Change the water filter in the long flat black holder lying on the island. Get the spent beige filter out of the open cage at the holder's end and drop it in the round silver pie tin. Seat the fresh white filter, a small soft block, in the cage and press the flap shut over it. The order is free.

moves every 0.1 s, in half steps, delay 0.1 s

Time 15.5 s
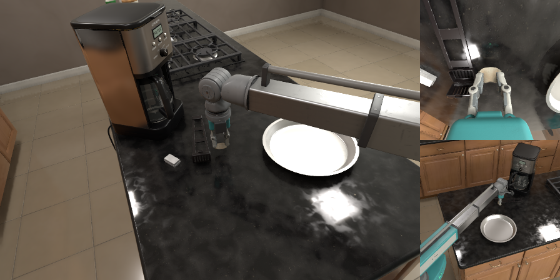C540 R497630398500600500599500511022e517581386

R547500500
R524500500
hold
hold
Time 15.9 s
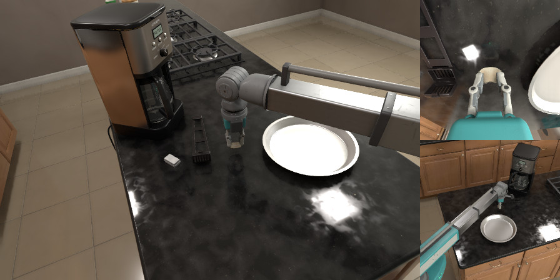C540 R506630398500600500599500511022e528581385

hold
hold
R500490500e501490498
R500476500e501476498
R500464500e501466498
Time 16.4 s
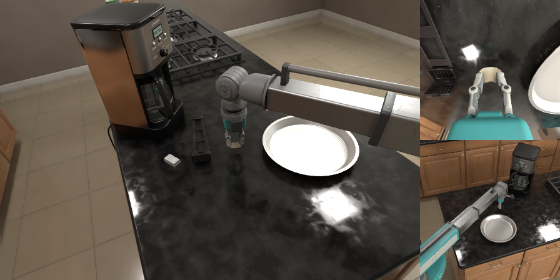C540 R506629398500600500599500511022e527579386

R500466500e501466498
R500480500e501480498
hold
hold
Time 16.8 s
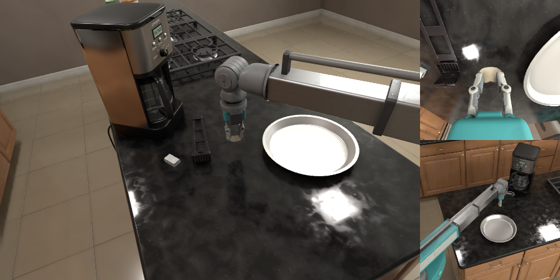C540 R506623398500600500599500511022e527574386

hold
hold
R537500497500508500500
R577500496500520500500
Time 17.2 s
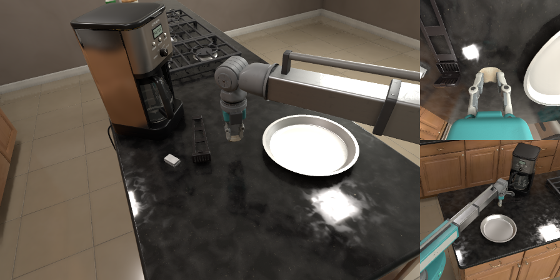C540 R506623398500600500599500510022e530575385

R606498494500528500500
R617500495500532500500
R622500495500532500500
R622500495500532500500
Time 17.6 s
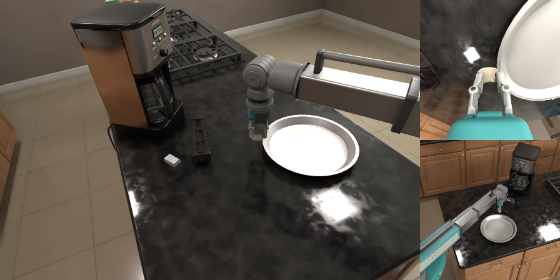C540 R529623398500600500599500489022e553575383

R597500495500526500500
R570500497501518498500
R536500499501510498500
hold
